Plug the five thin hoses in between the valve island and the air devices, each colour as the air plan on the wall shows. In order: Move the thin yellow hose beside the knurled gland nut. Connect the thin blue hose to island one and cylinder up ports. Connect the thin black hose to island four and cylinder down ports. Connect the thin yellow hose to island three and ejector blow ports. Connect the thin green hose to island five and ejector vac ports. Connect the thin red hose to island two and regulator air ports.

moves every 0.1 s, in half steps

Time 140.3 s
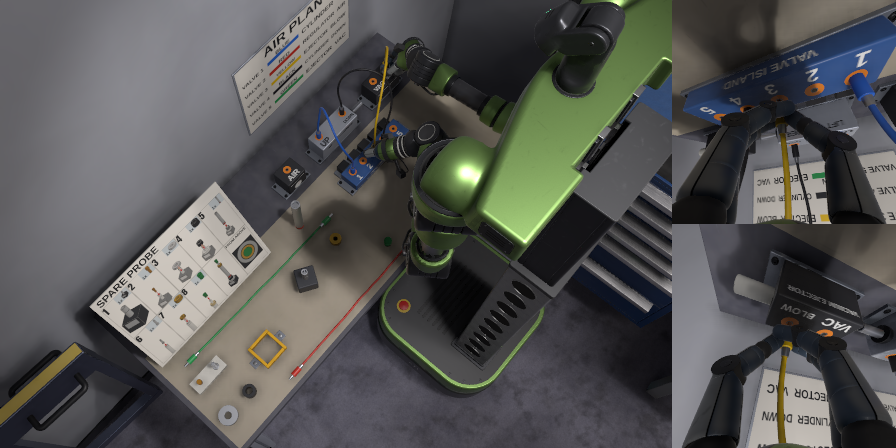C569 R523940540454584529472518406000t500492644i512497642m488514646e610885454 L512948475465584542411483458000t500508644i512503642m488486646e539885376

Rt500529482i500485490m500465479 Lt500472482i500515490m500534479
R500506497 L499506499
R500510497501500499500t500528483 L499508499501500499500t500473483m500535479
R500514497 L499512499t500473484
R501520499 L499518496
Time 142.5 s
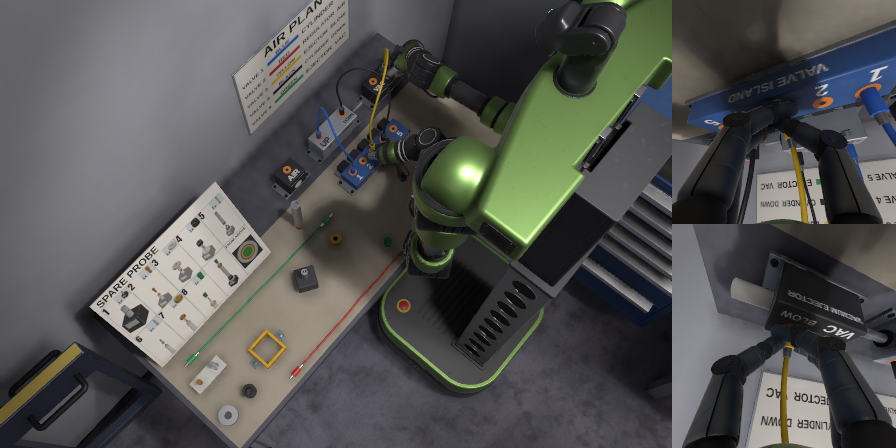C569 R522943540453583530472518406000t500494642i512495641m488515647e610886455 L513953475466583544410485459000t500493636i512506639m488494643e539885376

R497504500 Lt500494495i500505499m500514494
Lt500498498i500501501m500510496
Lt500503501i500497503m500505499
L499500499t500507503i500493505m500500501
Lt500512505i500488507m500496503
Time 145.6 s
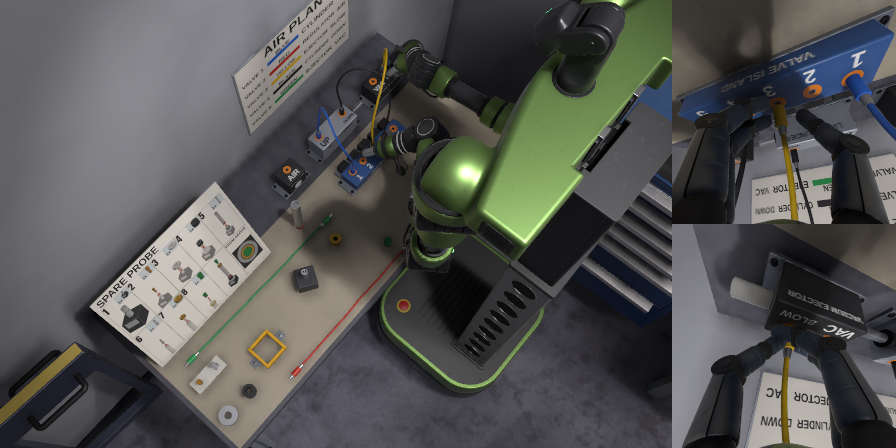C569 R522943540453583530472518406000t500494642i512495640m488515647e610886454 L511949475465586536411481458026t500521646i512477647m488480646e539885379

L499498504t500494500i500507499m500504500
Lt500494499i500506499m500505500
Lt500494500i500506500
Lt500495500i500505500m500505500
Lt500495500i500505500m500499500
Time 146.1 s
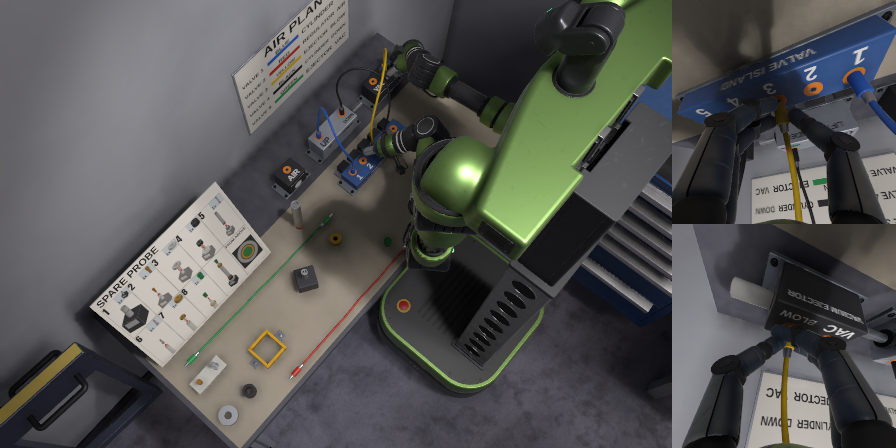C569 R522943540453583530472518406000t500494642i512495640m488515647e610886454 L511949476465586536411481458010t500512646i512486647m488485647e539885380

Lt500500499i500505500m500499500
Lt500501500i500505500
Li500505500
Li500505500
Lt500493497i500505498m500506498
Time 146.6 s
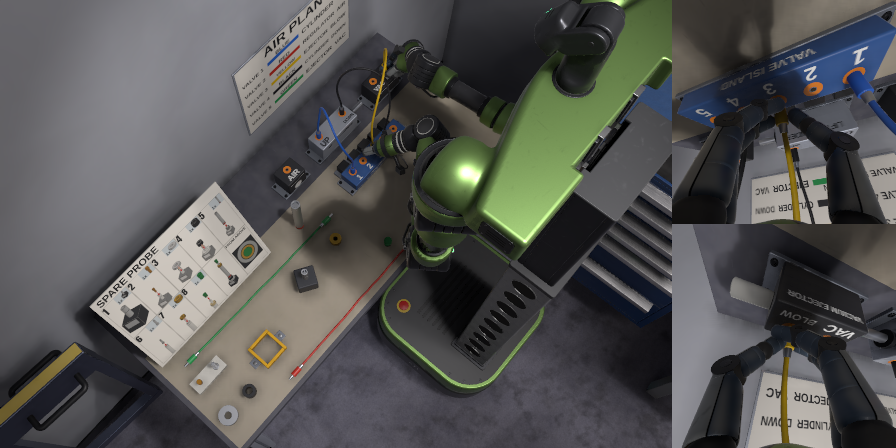C569 R522943540453583530472518406000t500494642i512495640m488515647e610886454 L511949476465586536411481458007t500513646i512493647m488484647e539885380

Lt500478489i500515492m500518493
Lt500468479i500523486m500527487
Lt500469479i500522486m500531484
Lt500472481i500518488m500533482
Lt500478487i500513492m500530485
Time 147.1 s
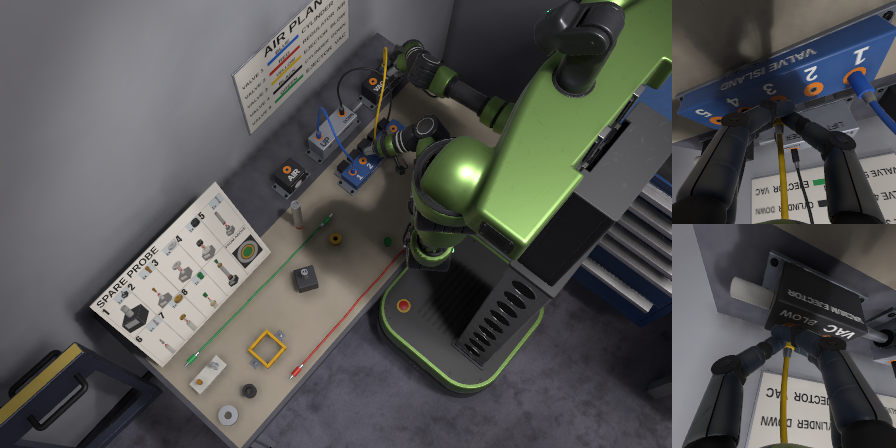C569 R522943540453583530472518406000t500494642i512495640m488515647e610886454 L511949476465586536411481458000t500505642i512503642m488484647e539885380

Lt500483491i500509495m500526488
Lt500488495i500505498m500522491
Lt500491496i500503498m500519492
L500500497501500499500i500503498
L497502497503500494500
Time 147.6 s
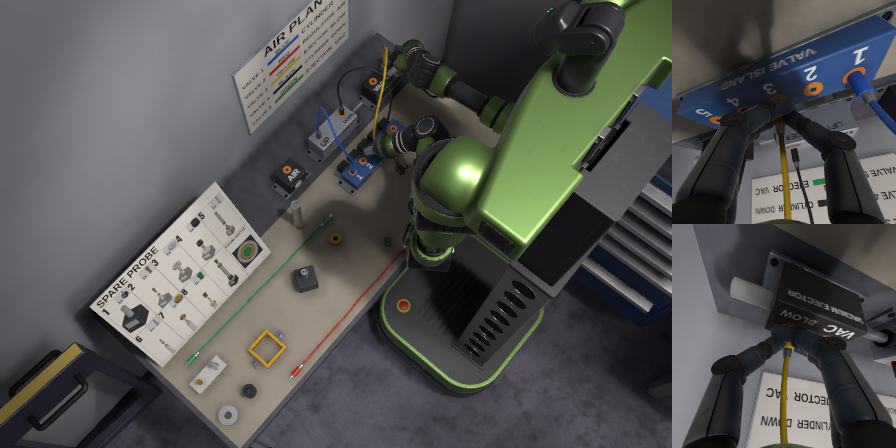C569 R522943540453583530472518406000t500494642i512495640m488515647e610886454 L511949476465586536411481458000t500507643i512501643m488484647e539885380

L496504496504500490500
L496510496504500490500
L496514496t500488494i500506497m500520491
L497520494t500484492i500509495m500523489
L497524494t500481490i500511494m500526488
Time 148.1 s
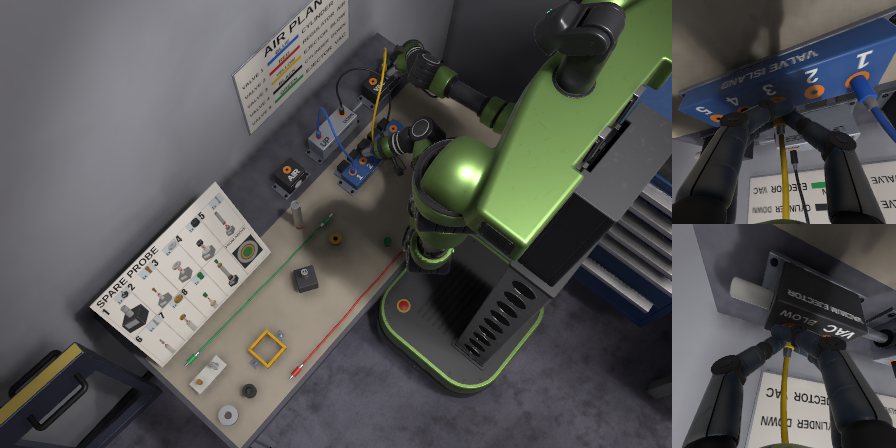C569 R522943540453583530472518406000t500494642i512495640m488515647e610885455 L511949476469587538411487457000t500506643i512501643m488484647e539885378

L500528494t500478487i500513492m500528486
L499530496t500476485i500515490m500531484
Lt500471480i500517489m500531485
Rt500527482m500466481
hold
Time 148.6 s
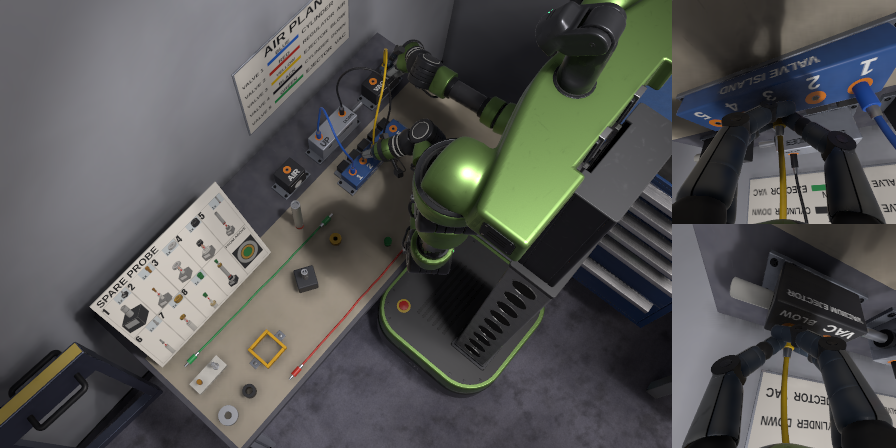C569 R522943540453583530472518406000t500494642i512495640m488515647e610885455 L511951475469587539411487457000t500505642i512504641m488484646e539885378

Li500515490m500531485
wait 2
R499502501 L497510497
R500498500 L499502499
R501496501 L497494500
R501494501 L497490500
L497488500
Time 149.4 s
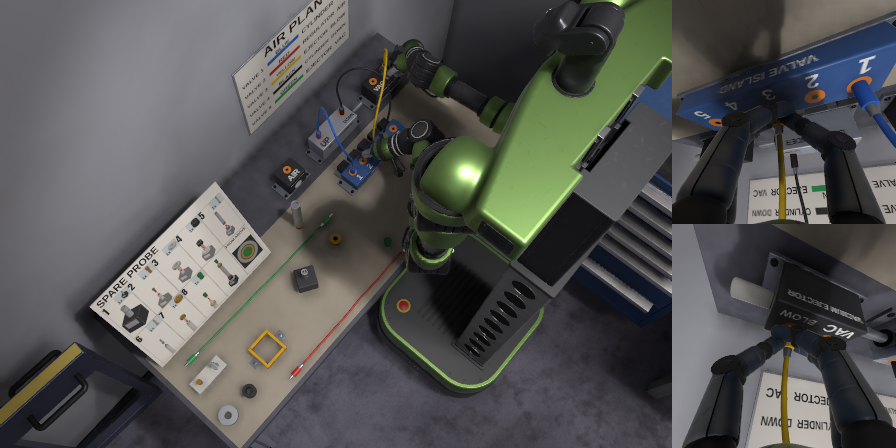C569 R522943540453583530472518406000t500494642i512495640m488515647e610886454 L511951476469587538410487457000t500504642i512504641m488483647e539885378

hold
hold
Lt500474482m500533483
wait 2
L501498499500500500500
hold
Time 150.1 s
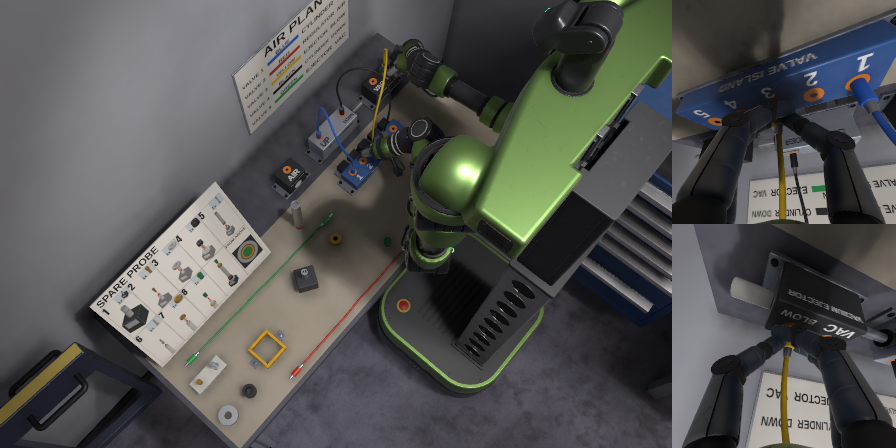C569 R522943540453583529472518406000t500494642i512495640m488515647e611886454 L510950476470588537410487458000t500504641i512504641m488482647e539885378

hold
L500498497
Lt500484490i500510494m500521491
Lt500497499i500502499m500504499
Lt500501500i500499500m500499500
Lt500503500i500498500m500498500
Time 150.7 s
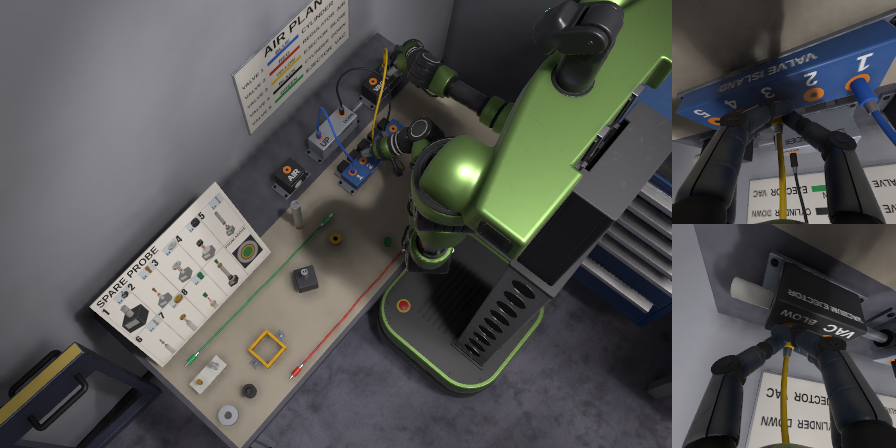C569 R522943540453583529472518406000t500494642i512495640m488515647e611886454 L510950476470588538410487458000t500506642i512501642m488480648e539885378

Lt500504499i500497499m500497499
Lt500507500i500490501m500495499
Lt500514502i500479504m500491499
Lt500514503i500480504m500495499
Li500485503m500500499
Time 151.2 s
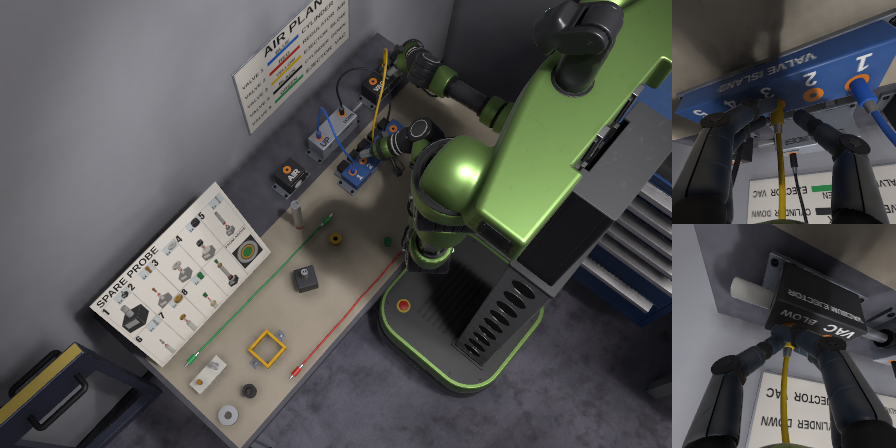C569 R522943540453583529472518406000t500494642i512495640m488515647e611886454 L510950475470588537410487458026t500521644i512482645m488473646e539885378

Lt500505502m500504500
L503498500
L507496501i500496501
L511494503501500501500
L511492503i500497501
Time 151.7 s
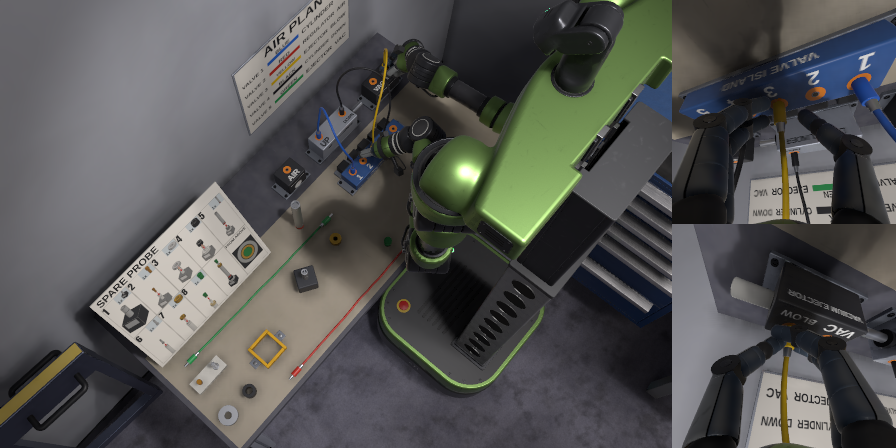C569 R522943540453583529472518406000t500494642i512495640m488515647e611886454 L511950476469587538410487458030t500524646i512477646m488477647e539885378

L510488501i500499501
L508486497i500501500
L506486494
L504486493
L504484493
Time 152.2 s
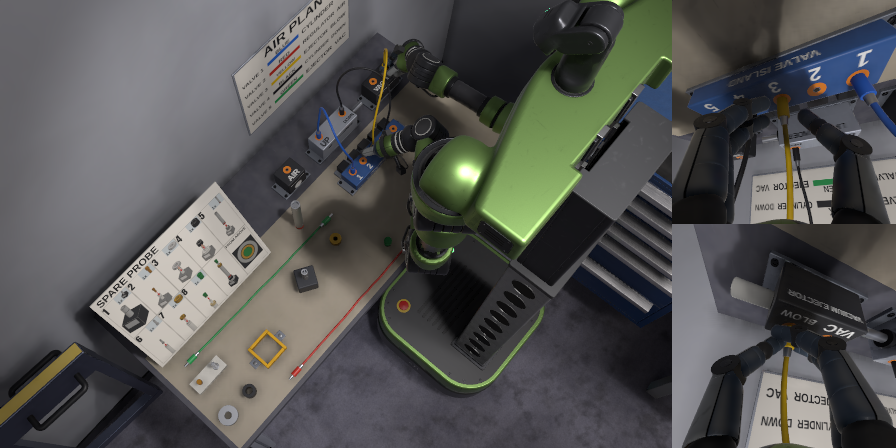C569 R522943540453583529472518406000t500494642i512495640m488515647e611886454 L512947476469587538410487458030t500524646i512477647m488477647e539885377

L504484493
L506486494
L504488496
hold
hold
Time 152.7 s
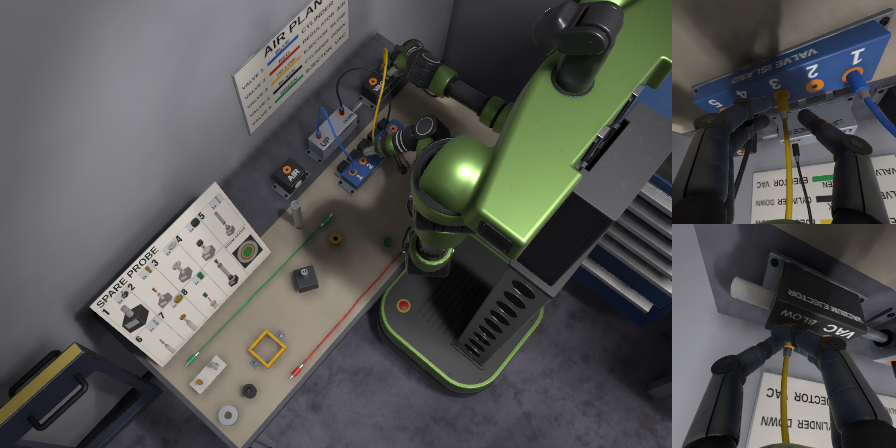C569 R522943540453583529472518406000t500494642i512495640m488515647e611886454 L513945475469587538410487458030t500524646i512477647m488477647e539885376

hold
R501498499500500500500
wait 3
Rt500527483m500465480
hold
R501498499
Rt500526483i500488491
Ri500488492
Rt500514492i500494496m500479491 Lt500499500
Rt500500499i500501500m500498500 Lt500491497i500507498m500507498
Rt500496500i500503500m500501500 Lt500497500i500503500m500502500
Rt500496500i500504500m500502500 Lt500493498i500506499m500506499
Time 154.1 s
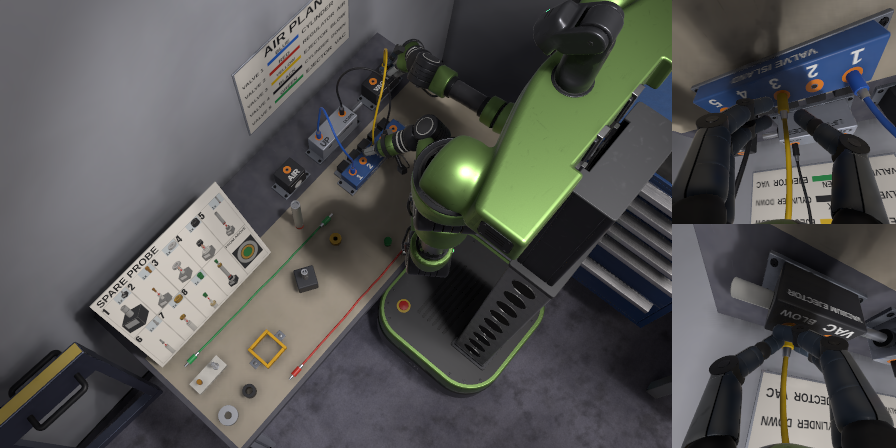C569 R522943540453583529472518406000t500491643i512497641m488517648e611886454 L513945475469587538410487458021t500519644i512481646m488481646e539885376

Rt500495500i500505500m500503499 Lt500482492i500514495m500515495
Rt500493501i500513503m500505499 Lt500499500i500501500m500501500
Rt500492501i500516504 Lt500493498i500507498m500506498
Rt500494502i500515505m500501500 Lt500510505i500494503m500493503
R501496496t500496502m500497500 L504492496i500495502
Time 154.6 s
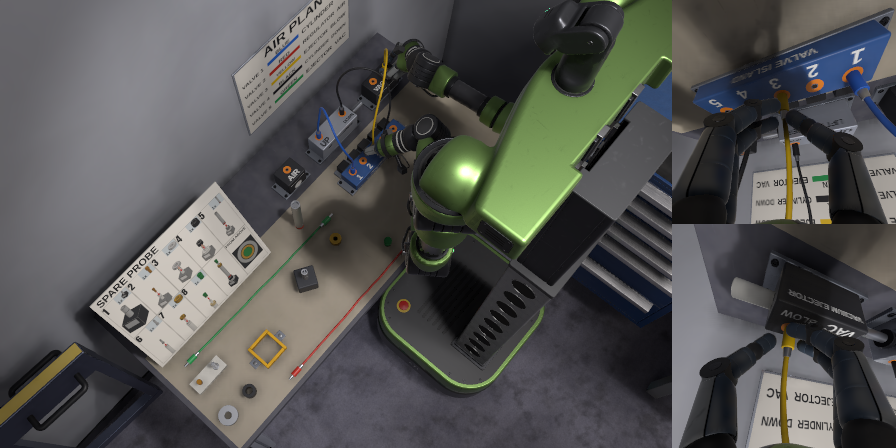C569 R522943540453583529472518406018t500482644i512513644m488522647e611886454 L513945475469587538410487458007t500511642i512488644m488487644e539885376

R500490492i500505502 L507478490t500508503
R504478487 L511464486m500498501
R513464484 L513452482
R520452474501498496500i500501501 L511450474499502501500
R524448459501492487500 L507454465493506504500
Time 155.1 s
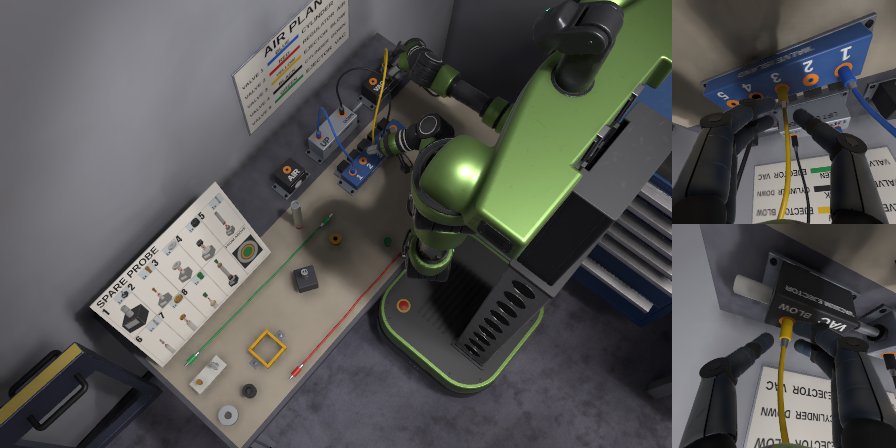C569 R524938538453583529473518406021t500480645i512518646m488518647e613886453 L515939472469587538410487458020t500519645i512482646m488482647e539885373

R525452438501486479500t500501500 L498462453484512507500
R529462414498480467500 L490474442476520513500
R532472391494476460500i500499500 L483486432468528516500
R537480374487474456500 L477496424462536519500
R539486361483472455500 L475502420456542521500
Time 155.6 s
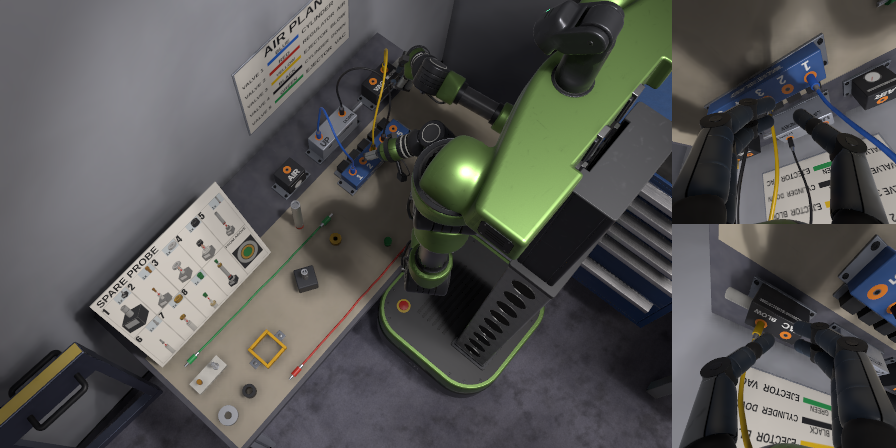C569 R530931521469592523489520403020t500481645i512518647m488518647e620885449 L513934461467590528407474474020t500519645i512482646m488482647e538885364

R534490354477470458500 L474506415453546524500
R526494349473466459500 L474506412451546524500
R510496350470460465500 L475506411448546524500
R493502350472454469500 L474506410445544524500
R472506355474446472500 L473508405445542524500
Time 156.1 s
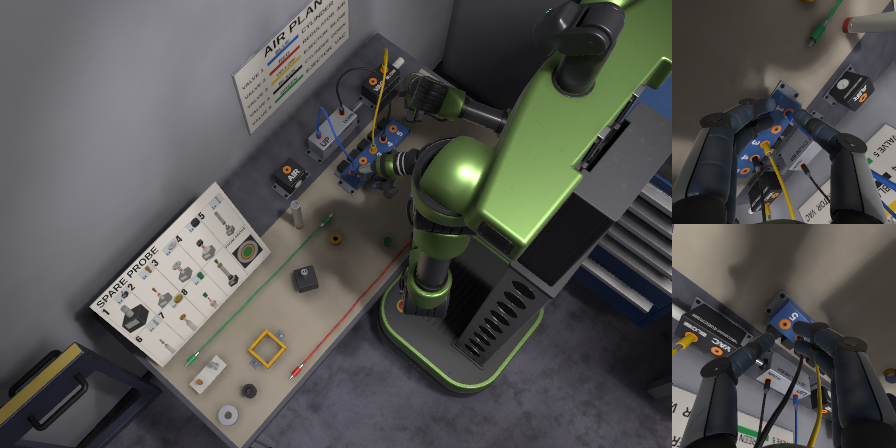C569 R534930492491600503516504401020t500481645i512518647m488518647e625884450 L507935443458590508411457516020t500519645i512482646m488482647e536883351

R452512357479442476500 L473508403444538523500
R434516362486438480500 L474510398441536520500
R420520365490438485500 L475512397439534519500
R409524368494440489500 L475514397438534517500
R402526375497444492500 L478516400438532515500
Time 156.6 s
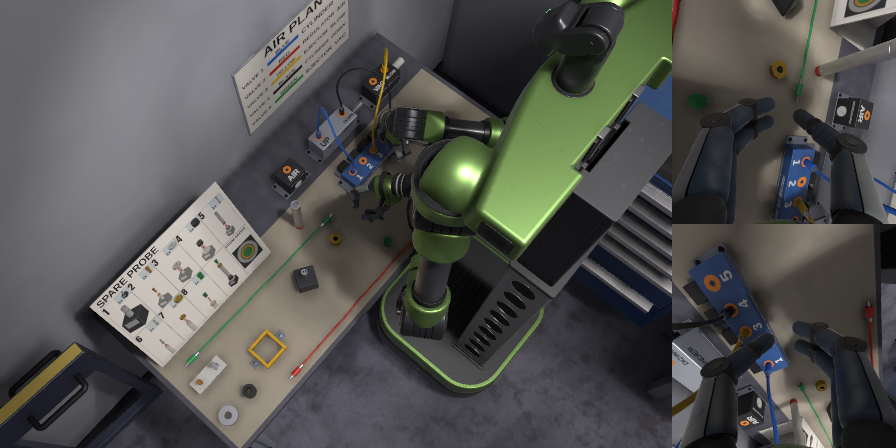C569 R522933464507600494554491416020t500481645i512518647m488518647e614885454 L502937423445582485426460555020t500519645i512482646m488482647e534880338

R400528385499454496500 L481516405439530510500
R399528395501464499500 L484516411441528506500
R395530404501476501500 L487516414441526503500
R391532412501486504500 L487516414439524499500
R389534421501496507500 L485514415436520496500
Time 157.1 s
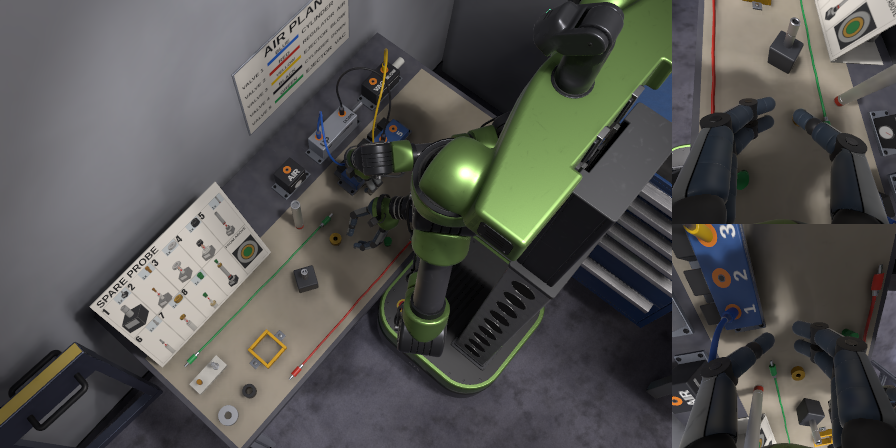C569 R502940444511599497572490431020t500481645i512518647m488518647e593884450 L498940404436568465441486580020t500519645i512482646m488482647e533876329

R394532431503502508500 L488512418438512492500
R402530440503508511500 L490512425442506490500
R415530450504508513500 L494512432450500490500
R432532455504508513500 L495514442458496489500
R449532464503504511500 L498518451466494492500
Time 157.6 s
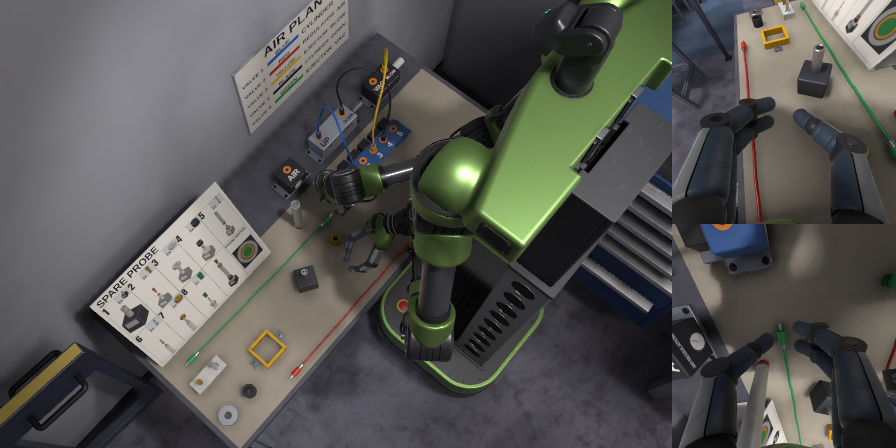C569 R482946432505600499570496429020t500481645i512518647m488518647e574877443 L495943389438554444446521581020t500519645i512482646m488482647e537875327

R469534472503502508500 L500524466476494493500
R482530482501500507500 L503524477
L501516490493498499500
hold
hold
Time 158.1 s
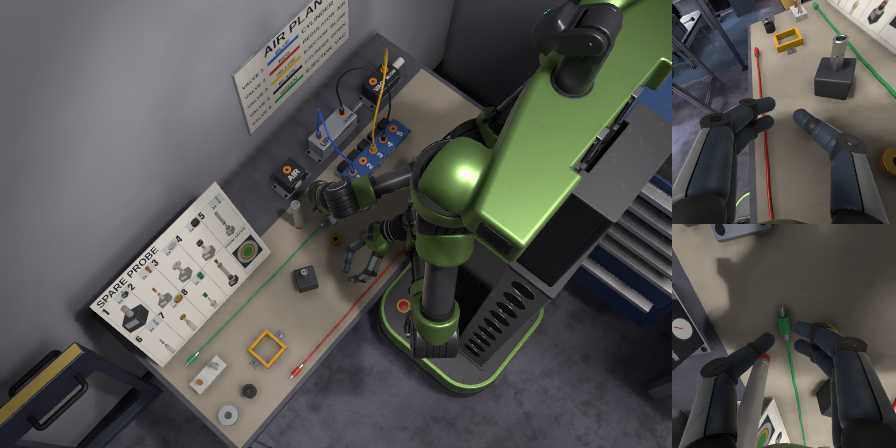C569 R477952428501600501570500428020t500481645i512518647m488518647e569874440 L495947384441550437445532577020t500519645i512482646m488482647e539875328

hold
hold
hold
R503498500
R504498501 L504498501
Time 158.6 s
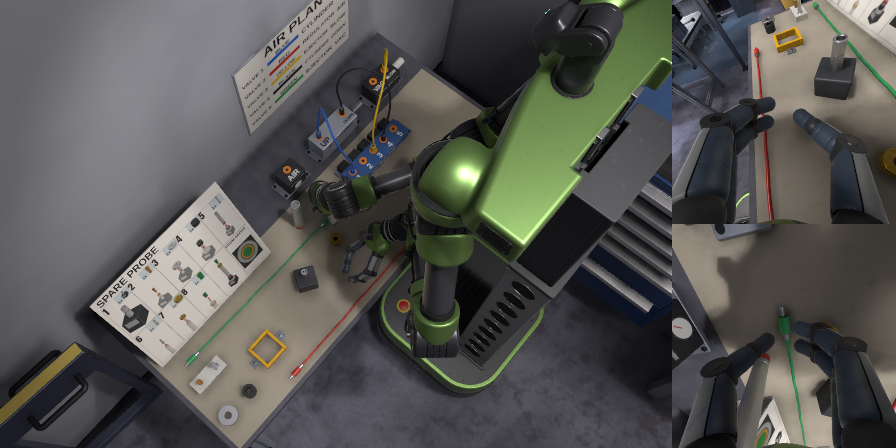C569 R477952428500600501570500428020t500481645i512518647m488518647e569875440 L495947384441549437445532577020t500519645i512482646m488482647e539875328

hold
hold
hold
hold
R503514500
R503530500
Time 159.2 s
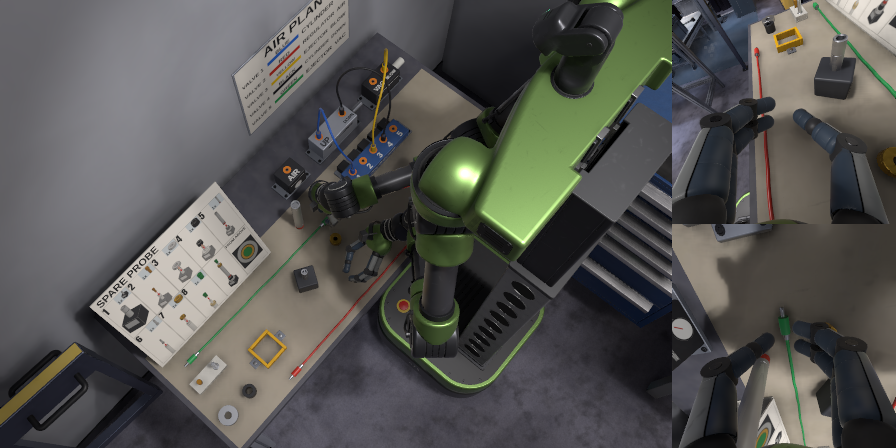C569 R477952428500600501570500428020t500481645i512518647m488518647e569875440 L495947384441549437445532577020t500519645i512482646m488482647e539876328

R503544500
R503546500
R501540499499500501500
R503532500499498501500
R501520501499494501500
